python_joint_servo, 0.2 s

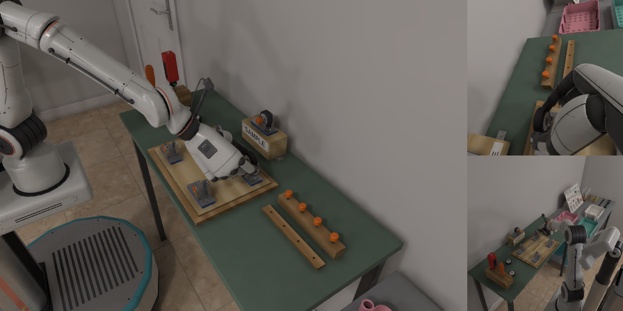R joints 45 12 111 23 16 40, 591 -421 87, 72 20 -67, -2 -95 -30, 25, tips 21 35 176, 21 100 178, 9 64 89, -15 61 79, -31 60 72. Torso joints 356. Base. Camera 202 -1009 665, 39 68 -62, 85 -52 -3
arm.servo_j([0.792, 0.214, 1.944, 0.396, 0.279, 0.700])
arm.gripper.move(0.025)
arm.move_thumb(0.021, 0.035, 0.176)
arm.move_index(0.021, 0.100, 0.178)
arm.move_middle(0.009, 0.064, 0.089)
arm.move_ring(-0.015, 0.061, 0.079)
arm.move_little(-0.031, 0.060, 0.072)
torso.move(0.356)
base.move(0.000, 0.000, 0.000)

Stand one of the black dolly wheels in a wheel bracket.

arm.servo_j([0.793, 0.223, 1.950, 0.428, 0.266, 0.674])
arm.gripper.move(0.010)
arm.move_thumb(0.023, 0.059, 0.170)
arm.move_index(0.024, 0.077, 0.173)
arm.move_ring(-0.014, 0.060, 0.080)
arm.move_little(-0.030, 0.059, 0.073)
